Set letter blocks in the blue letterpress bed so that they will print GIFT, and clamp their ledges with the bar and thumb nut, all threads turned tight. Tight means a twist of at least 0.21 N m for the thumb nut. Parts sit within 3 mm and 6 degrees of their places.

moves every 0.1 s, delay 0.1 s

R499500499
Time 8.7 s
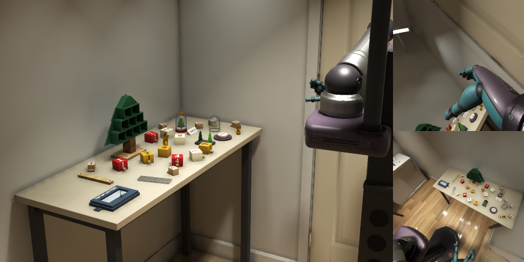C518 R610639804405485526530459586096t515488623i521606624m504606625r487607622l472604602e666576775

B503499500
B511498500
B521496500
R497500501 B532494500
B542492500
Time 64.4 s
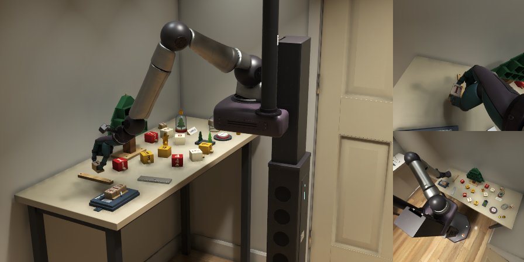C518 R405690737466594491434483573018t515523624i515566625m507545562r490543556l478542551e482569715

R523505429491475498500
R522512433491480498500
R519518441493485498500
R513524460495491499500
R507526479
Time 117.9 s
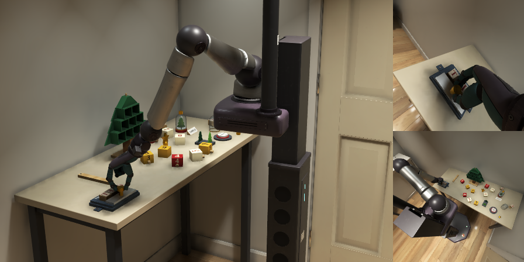C518 R429700710500600500401500512019t513530623i524563624m507564625r490543556l478542551e495570699

R501500501500507500500
R501500501500507500500
R501500502500507500500
R501500502500507500500
R501500502500507500500
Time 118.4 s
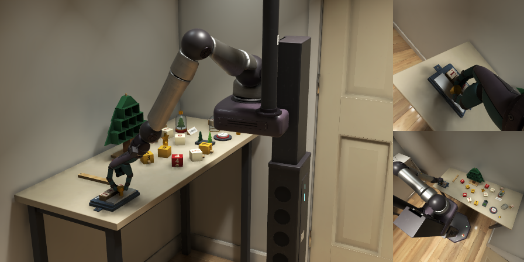C518 R429700710500600500402500521019t513530623i524563624m507564625r490543556l478542551e499573694

R501500501500507500500
R501500502500507500500
R501500501500507500500t511532487
R501500501501507500500
R501500502500507500500
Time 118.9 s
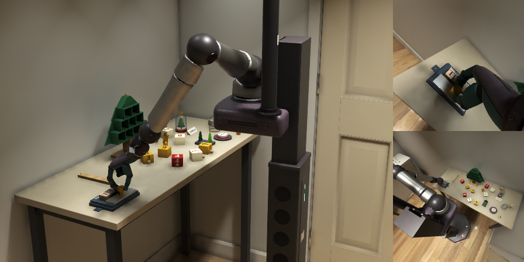C518 R429700710500600500404500529019t513530623i524563624m507564625r490543556l478542551e504576690

R501500501500507500500
R501500502500508500500
R501500502500508500500t512532486
R501500502500508500500
R501500502500507500500
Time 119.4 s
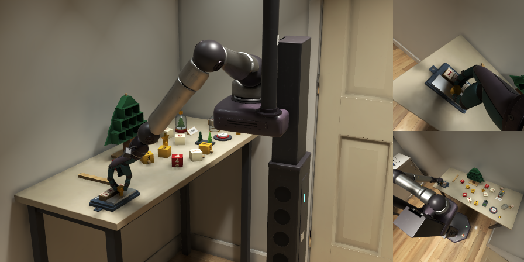C518 R429700710500600500408500539019t513530623i524563624m507564625r490543556l478542551e509580685

R501500502500507500500
R501500502500507500500
R501500502500510500500
R501500502500514500500
R501499501500498500500
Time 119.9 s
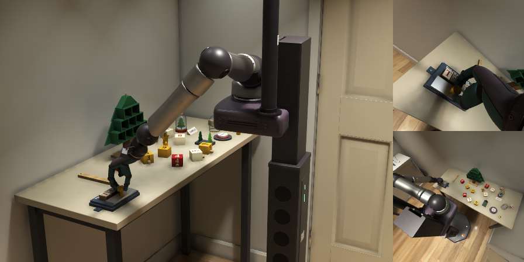C518 R429700710500600500412500548019t513530623i524563624m508564625r490543556l478542551e513585681

Rt513533486
Rm498481491
hold
hold
Rt509524491i498490497m498487494
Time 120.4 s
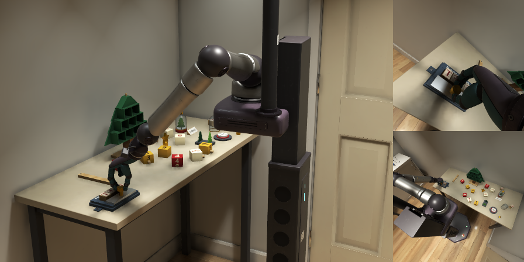C518 R429700710500600500410500544019t515530624i524564624m508564625r490543556l478542551e512583682

Rt503507498i499497499m499496498
Rt500499500i500501500m500501500
Rt500497500i500503500m501503500
Rt501494500i500505500m501506500
Rt501491500i500510500m500509500r500499502l500499501
Rt501493500i500508500m499507500r500498506l501498505
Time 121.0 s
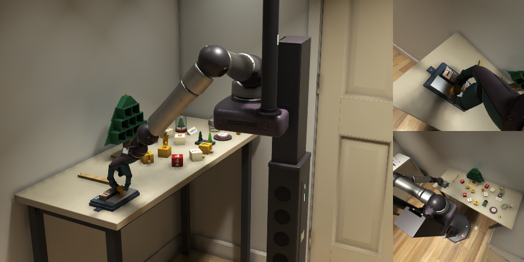C518 R429700710500600500410500545026t514526624i524567625m508567625r490543556l478542551e512584682

Rt500497500i500503500m499503500r500498504l500498504
Rt500500501i500500501r500498507l501498506
hold
Rr500499505l501500504
Rl500500502
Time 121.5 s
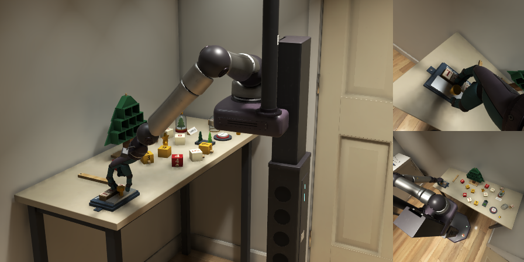C518 R429700710500600500411500545039t515520624i524574625m507573625r490540564l479539557e513584682

hold
hold
Rt500508500i500492500m499493500
Rt500513500i500487500m499488500
Rt500513500i500487500m500488500
Rt501506498i499496499m500498499
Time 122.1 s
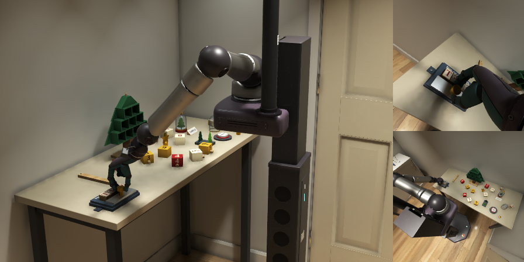C518 R429700710500600500411500545023t515528625i524565626m506565625r490540566l479539559e513584682

Rt502518494i498493497m500495497r500501498l500501498
Rt504530487i497487494m499489494r500500497l501500497
Rt504534485i497483493m499486493l501501497
R500499501t505534485i498482493m499484493r500500497l501501498
R500499501500502500500t505533486r500500497l501500498
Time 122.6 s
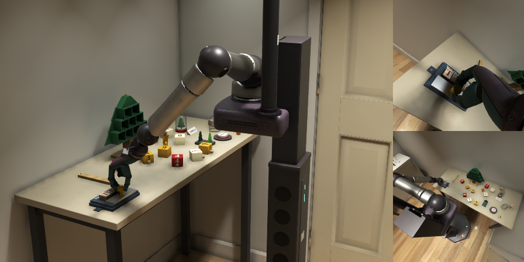C518 R430701710500600500411500545019t514531624i523565625m506564624r491540563l479540556e513584682

R500499502500507500500m500485494l500500498
R500499501500513500500r500500497l500500498
R500499501500517500500
R500499501500519501500i496483494r499500497l500501498
R500499501500520501500
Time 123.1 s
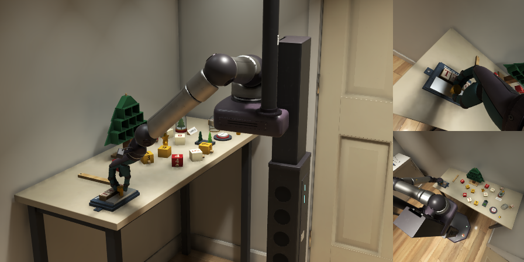C518 R429700710500600500418501557018t512530624i525563625m506564625r491540559l479540554e517590678

R501499501500520500500
R501499502500520500500t509533485r500501499l500501498
R501499502500520500500
R502499503500520500500t513533485m499483492
R502499503500518499500r500501499
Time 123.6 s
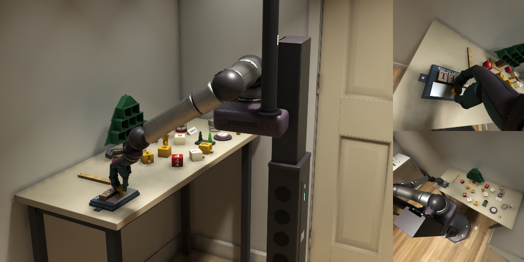C518 R429700710499600499436500577017t507531623i525562625m506565625r490541557l478542551e523601675

R502499503500513499500t516533485
hold
Rt518533485r500502499
hold
Rt519533485
Rt517532487
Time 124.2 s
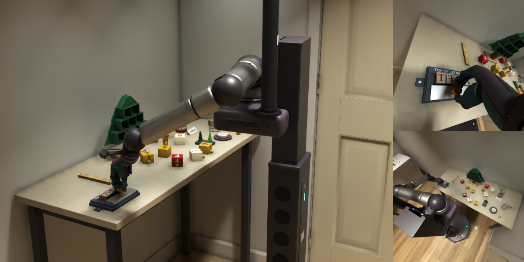C518 R429701710500600499447500585017t507532623i525562625m506565625r490543556l478542551e523605675

Rt510516496i498493498m500492497
Rt499500500i500501500m500501500
Rt500498500i500502500m500503500
Rt500496499i500504500m500505500
Rt503489500i500510500m500510500r500499502l500499502
Rt506489500i500511500m500506500r500500504l500499503
Rt506493501i498507500r500497505l501498506
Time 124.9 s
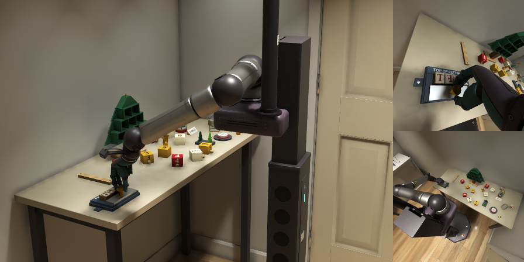C518 R429700710500600499448500585028t507526623i526567625m506570625r490543556l478542551e522605675

Rt505499501i498501501r500498506l500499504
Rm501500501r499500504
Ri500499500r500501504l500500502
Rt501501500r500500502
Rr500499503
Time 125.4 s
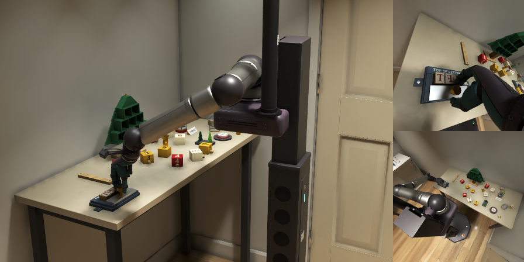C518 R429700710500600499448500585039t514520624i524573626m506574625r490541563l478540557e522605675

Rr500499501l500500502
Rr500499501
R501497501t500493500i500507500m500507500
R501491501t500489500i500511500m500511500l501499501
R501482501500499501500
R501469501499497504500
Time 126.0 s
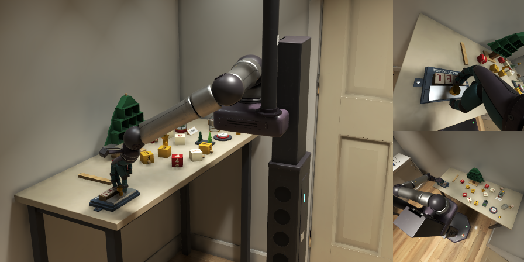C518 R429699710500600499448501585053t515513624i524581625m507582626r490540566l478539560e523604675

R502459501497492508500
R504454501495484516500
R505454502494478522500
R505458503496477523500
R505463503498481520500
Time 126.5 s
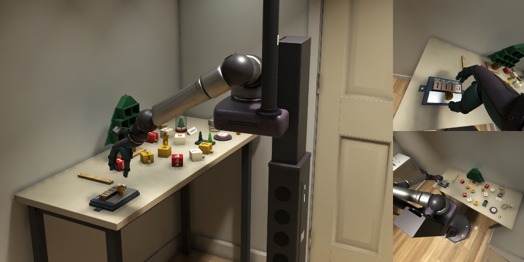C518 R429682710483598492433494574060t515510624i524584625m507585626r490540566l479539560e530589675

R503472502499488514500
R502482501499493508500
hold
R500496501
hold
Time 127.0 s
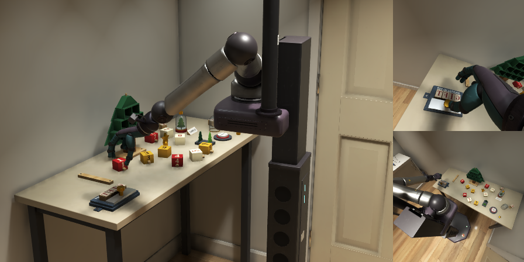C518 R430673710469594486425484564060t515510624i524584625m507585626r490540566l479539560e533574680

hold
hold
hold
hold
hold
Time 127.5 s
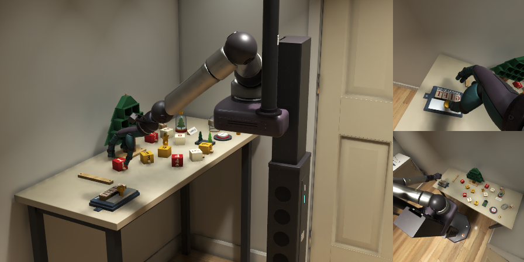C518 R430673710469594486425484564060t515510624i524584625m507585626r490540566l479539560e533573680

hold
R500500501
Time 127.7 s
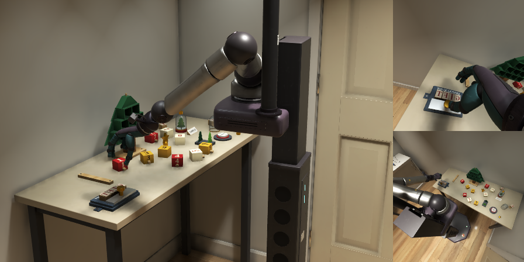C518 R430673710469594486425484564060t515510624i524584625m507585626r490540566l479539560e533573680

done
